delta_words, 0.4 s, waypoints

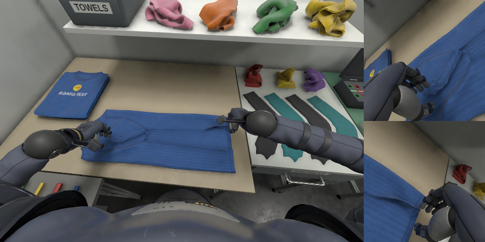R 211 521 306, 0 100 0, 10 0 99, 29, tips 15 25 124, 21 69 125, 4 69 125, -12 69 122, -27 71 109. L -306 513 238, 0 100 0, -10 0 -100, 29, tips 15 -25 124, 21 -69 125, 4 -69 126, -13 -69 122, -27 -71 109. Base. Head 3 57. Camera 600, 0 84 54, 100 0 0

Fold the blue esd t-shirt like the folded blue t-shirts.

R right 2 down 32 away 29 open 5t500497500i500503500m500503500r500503500l500503500 L right 0 open 5t500503500i500497500m500497500r500497500l500497500 B500500500
